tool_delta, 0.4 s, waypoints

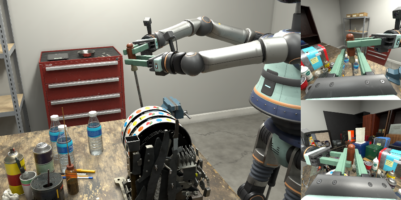R -70 209 1015, -40 -1 -92, -91 15 39, 22. L -63 238 1013, -79 7 61, 60 -8 79, 36. Camera 1540, -1 35 94, 100 2 0

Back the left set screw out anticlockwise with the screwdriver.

R495500500514498499478 L500501503485500499464
